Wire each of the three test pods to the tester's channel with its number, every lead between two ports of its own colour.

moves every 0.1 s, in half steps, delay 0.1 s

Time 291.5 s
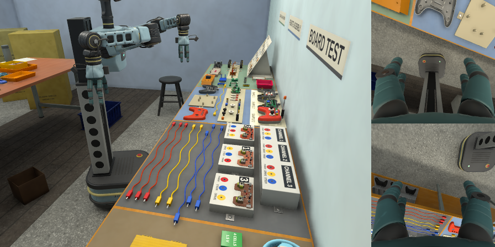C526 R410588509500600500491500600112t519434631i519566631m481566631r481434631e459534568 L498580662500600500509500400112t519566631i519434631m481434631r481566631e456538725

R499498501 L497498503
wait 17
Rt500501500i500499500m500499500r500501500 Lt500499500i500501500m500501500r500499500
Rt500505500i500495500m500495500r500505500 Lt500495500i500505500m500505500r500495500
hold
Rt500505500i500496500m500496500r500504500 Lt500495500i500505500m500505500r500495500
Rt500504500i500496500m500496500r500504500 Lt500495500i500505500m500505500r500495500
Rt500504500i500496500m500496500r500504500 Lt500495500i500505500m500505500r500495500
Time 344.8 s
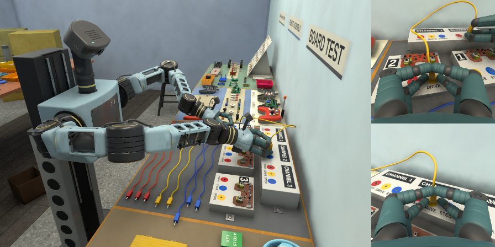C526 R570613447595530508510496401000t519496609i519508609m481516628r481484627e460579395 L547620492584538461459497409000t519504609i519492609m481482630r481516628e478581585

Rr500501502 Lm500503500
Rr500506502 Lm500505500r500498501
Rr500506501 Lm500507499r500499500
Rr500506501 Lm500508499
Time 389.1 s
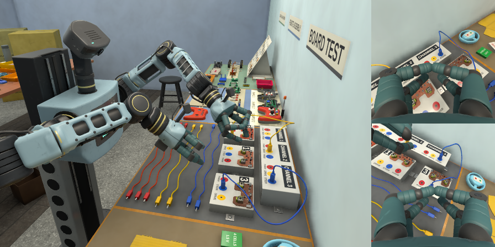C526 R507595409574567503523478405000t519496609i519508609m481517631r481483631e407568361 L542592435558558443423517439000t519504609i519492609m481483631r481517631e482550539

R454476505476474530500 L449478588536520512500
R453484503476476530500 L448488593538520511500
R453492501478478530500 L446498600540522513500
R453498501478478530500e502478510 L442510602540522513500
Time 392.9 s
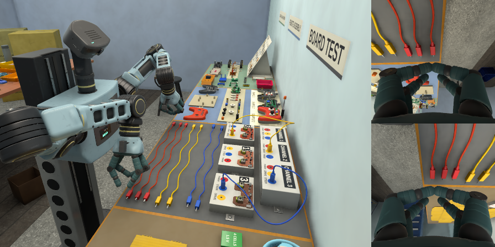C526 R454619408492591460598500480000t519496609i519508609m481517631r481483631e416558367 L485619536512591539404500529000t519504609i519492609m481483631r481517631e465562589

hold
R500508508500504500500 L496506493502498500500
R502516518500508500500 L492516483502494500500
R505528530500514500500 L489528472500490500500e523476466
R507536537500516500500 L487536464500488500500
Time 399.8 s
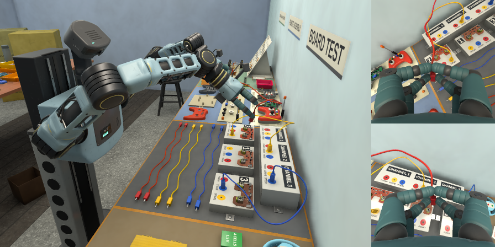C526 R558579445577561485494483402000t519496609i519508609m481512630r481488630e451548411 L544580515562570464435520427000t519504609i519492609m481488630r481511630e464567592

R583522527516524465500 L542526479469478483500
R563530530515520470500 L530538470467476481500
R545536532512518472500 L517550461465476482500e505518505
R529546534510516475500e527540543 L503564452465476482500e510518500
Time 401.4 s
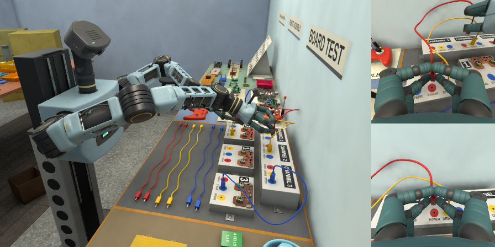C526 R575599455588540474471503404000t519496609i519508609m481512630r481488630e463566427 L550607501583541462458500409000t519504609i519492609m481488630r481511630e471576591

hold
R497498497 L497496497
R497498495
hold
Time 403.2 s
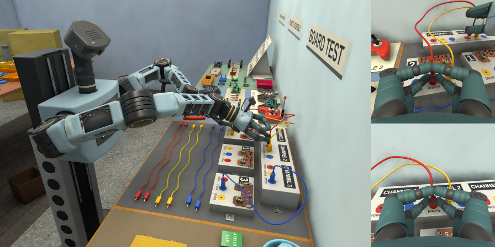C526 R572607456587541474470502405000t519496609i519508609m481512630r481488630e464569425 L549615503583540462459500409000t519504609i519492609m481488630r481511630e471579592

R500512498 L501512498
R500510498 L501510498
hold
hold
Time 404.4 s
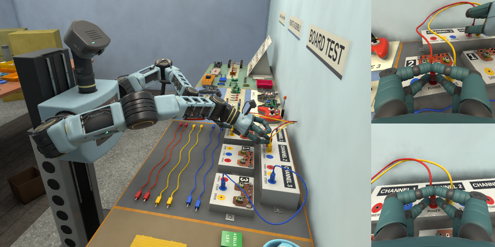C526 R573609456587541474470502405000t519496609i519508609m481512630r481488630e465570425 L549617503583541462459500409000t519504609i519492609m481488630r481511630e471580591

hold
hold
hold
hold
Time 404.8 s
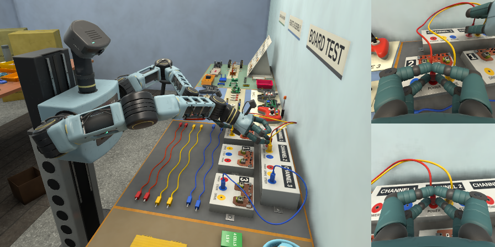C526 R573609456587541474470502405000t519496609i519508609m481512630r481488630e465570425 L549617503583541462459500409000t519504609i519492609m481488630r481511630e471580591

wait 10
Lm500509497r500490496
Lm500515493r500485493
hold
hold
hold
hold
hold
hold
hold
hold
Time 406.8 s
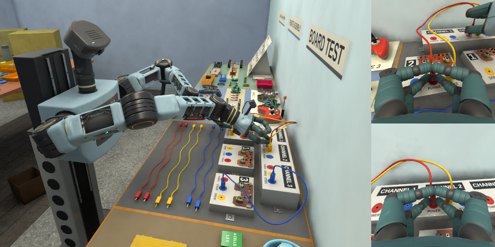C526 R573609456587541474470502405000t519496609i519508609m481511630r481488630e465570425 L549617503583541462459500409000t519504609i519492609m481488630r481511630e471580591

Rm500485493r500515493
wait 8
R498504499 L498502500
R498506499 L498506500
R498510499 L498508500
R498512499 L500510500e504514499
hold
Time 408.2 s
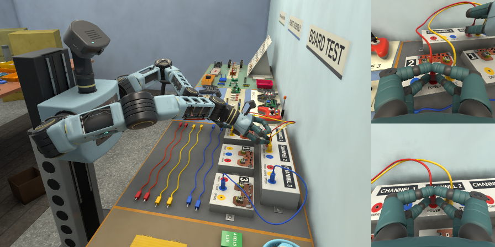C526 R573610456588540474470502405000t519496609i519508609m481511630r481488630e465571425 L549618503583540462459500409000t519504609i519492609m481488630r481511630e471581591

hold
L500502498
hold
hold
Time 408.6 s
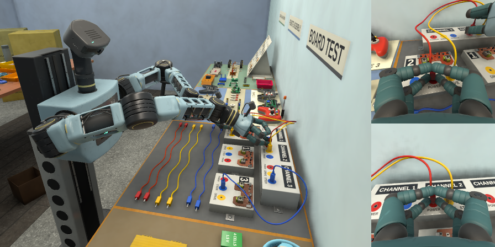C526 R573611456587541474470502405000t519496609i519508609m481511630r481488630e465571425 L549618503583540462459500409000t519504609i519492609m481488630r481511630e472582591

hold
hold
hold
hold
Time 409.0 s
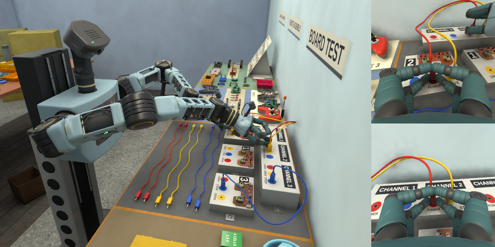C526 R573611456587541474470502405000t519496609i519508609m481511630r481488630e465571425 L549618503583540462459500409000t519504609i519492609m481488630r481511630e472582591

hold
Lm500496500r500506500
Lm500493500r500508499
Lm500492500r500507499
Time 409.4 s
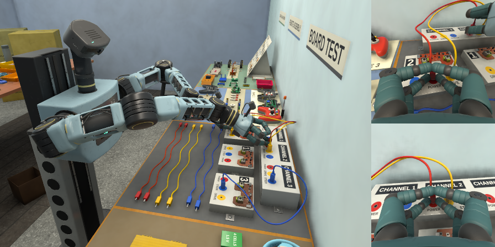C526 R573611456587541474470502405000t519496609i519508609m481511630r481488630e465571425 L549619503583541462459500409000t519504609i519492609m481486630r481514630e472582591

R500502498 Lr500505500
Lm500500501r500500501
Lm500503501r500498502
Lr500497501
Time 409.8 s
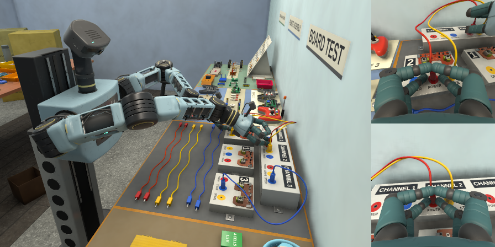C526 R573611456587541474470502405000t519496609i519508609m481511630r481488630e465571425 L549619503583541462459500409000t519504609i519492609m481482631r481518630e472582591

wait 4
L498500500
hold
hold
L500500498
hold
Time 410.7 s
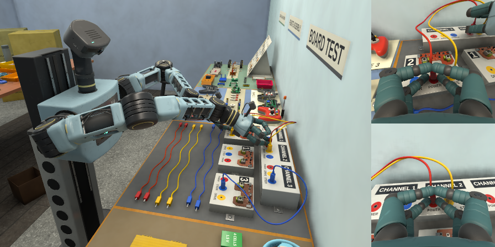C526 R573611456587541474470502405000t519496609i519508609m481511630r481488630e465571425 L549619503583541462459500409000t519504609i519492609m481484631r481516631e472582592

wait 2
Rm500507500r500495500
Rm500507499r500493500
Rm500506498r500492499
R498498499m500505499r500495500
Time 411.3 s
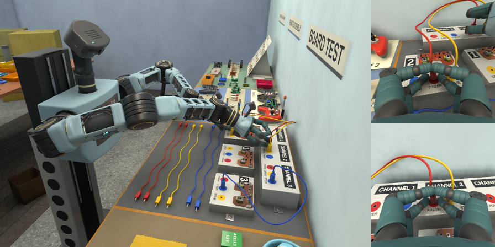C526 R573611456587541474470502405000t519496609i519508609m481517629r481483630e465571425 L550619503583541462459500409000t519504609i519492609m481484631r481516631e472582591

Rm500500501r500500501
Rm500498502r500503501
Rm500497502
Rm500498502
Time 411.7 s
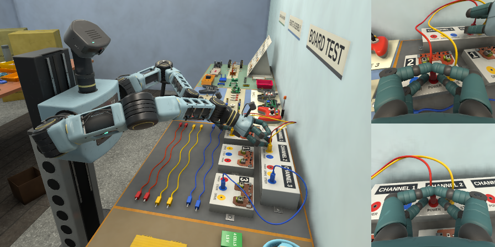C526 R573611456587541474470502405000t519496609i519508609m481516630r481483631e465571425 L550619503583541462459500409000t519504609i519492609m481484631r481516631e472582591

hold
hold
R498492499 L498492499
R498484499 L500484498
R500474498 L501474498
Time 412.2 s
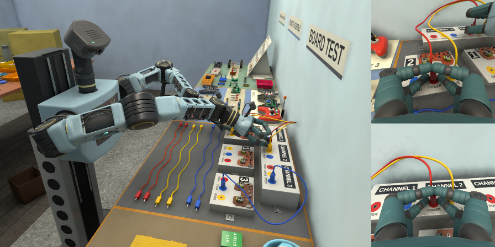C526 R573610456587541474470502405000t519496609i519508609m481516631r481484630e465570425 L550618503583541462459500409000t519504609i519492609m481484631r481516631e472582591

R500470498 L503468495
R501470498 L503468495
R500474498 L501472496
hold
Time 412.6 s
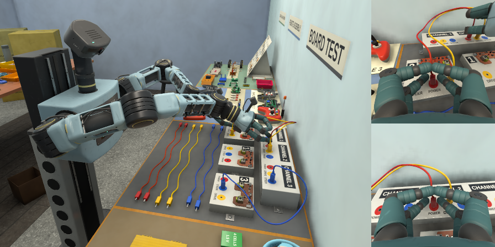C526 R573606456587541474470502405000t519496609i519508609m481516631r481484630e464569425 L550613502583541462459500409000t519504609i519492609m481484631r481516631e471580591

R498492499
hold
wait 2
L498498499m500511498r500490499
hold
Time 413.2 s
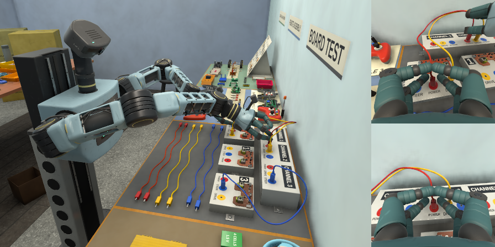C526 R574605456587541474470502405000t519496609i519508609m481516631r481484630e464569425 L550612502583541462459500409000t519504609i519492609m481484631r481516631e471580591

Lr500490498
Lm500506498r500494498
Lm500510496r500490496
Lm500513495r500488496
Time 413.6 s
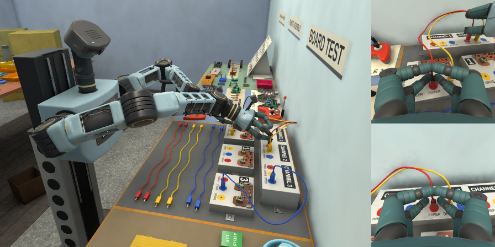C526 R574605456587541474470502405000t519496609i519508609m481516631r481484630e464569425 L550612502583541462459500409000t519504609i519492609m481491631r481509630e471580591

Lm500514494r500487495
Lm500515493r500486494
Lr500485493
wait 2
Rm500489498r500510499
hold
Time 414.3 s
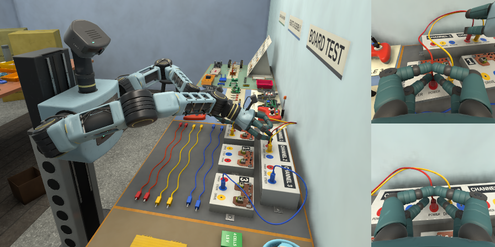C526 R574605456587541474470502405000t519496609i519508609m481514631r481486630e464569425 L550612502583541462459500409000t519504609i519492609m481492631r481509631e471580591

Rr500510499
Rm500495499r500505499
Rm500492497r500509497
Rm500489496r500512495
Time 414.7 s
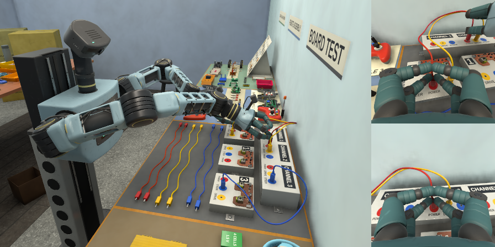C526 R573605456587541474470502405000t519496609i519508609m481508630r481491631e464569425 L550612502583541462459500409000t519504609i519492609m481492631r481509631e471580591

Rm500486494r500514493
Rm500485493r500515493
hold
Rm500493496r500506497
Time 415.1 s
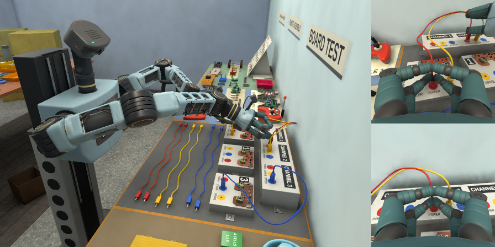C526 R573605456587541474470502405000t519496609i519508609m481505630r481496629e464569425 L550612502583541462459500409000t519504609i519492609m481492631r481509631e471580591

Rm500497498r500502499
Rm500499499r500501499
Rr500501499
Rr500502499
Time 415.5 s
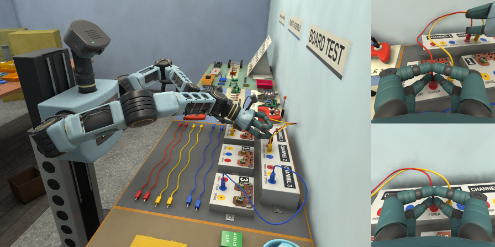C526 R573605456587541474470502405000t519496609i519508609m481507630r481494630e464569425 L550612502583541462459500409000t519504609i519492609m481492631r481509631e471580591

L498500499
R500504498m500498499 L496504501
R501510498 L496510501
R501518498m500497499 L498518500
R503524497m500495498 L501524498
R504530499m500493497 L503528497
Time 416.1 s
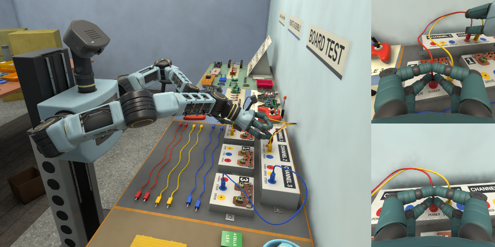C526 R573605456588540474470502405000t519496609i519508609m481507630r481493629e465569426 L550613502584540462459500409000t519504609i519492609m481492631r481509631e471580591

R506532499m500491497r500504499 L505524497
R508532500m500490496r500506499 L507526496m500507497r500493497
Rm500489496r500508498 Lm500510495r500489495
R512512497m500492497r500507498 L510524498m500513493r500486493
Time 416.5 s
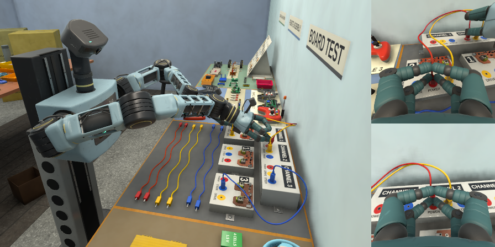C526 R573608456588540474470502405000t519496609i519508609m481505629r481493630e465571426 L550614502584539462459500409000t519504609i519492609m481491631r481508630e472581591

Rr500509497 L510522498m500515493r500485493
R511510495m500491496r500511495 L510520498m500514493
R510504498m500490496r500513494 L508514498
R506496499r500514493 L504506499
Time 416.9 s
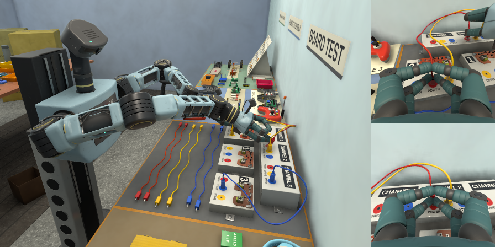C526 R573608456588541474470502405000t519496609i519508609m481505629r481493630e465571426 L550614502584540462459500409000t519504609i519492609m481491630r481508630e472581591

R506492499m500489495 L502504501
Rm500488494r500506497
R503494497500500498500m500487493r500503498 L500504500
Rm500486492r500502499
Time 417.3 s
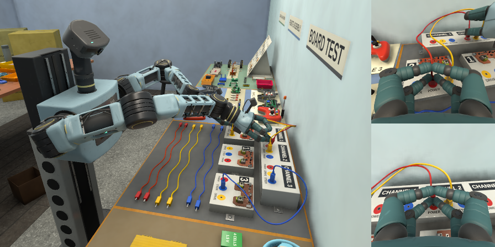C526 R573607456587541474470502405000t519496609i519508609m481506630r481493630e465570426 L550614502583541462459500409000t519504609i519492609m481491630r481508630e472581591

Rm500493496
Rr500505499
Rm500494497r500508497 Lm500506499r500495499
Rm500497499r500511496 Lm500493499r500507499
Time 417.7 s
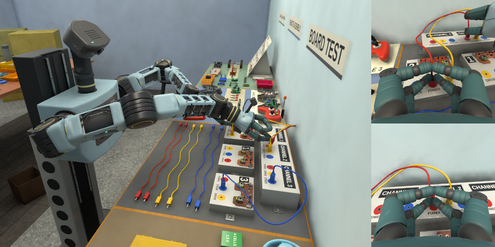C526 R573607456587541474470502405000t519496609i519508609m481505629r481492630e465570426 L550614502583540462459500409000t519504609i519492609m481491630r481508630e471581591

Rm500499500r500513494 L502504500
Rm500499500r500507497 L502504500r500506499
Rr500503498 Lm500493499r500506498
Rm500495499r500502499 Lm500496500r500507499
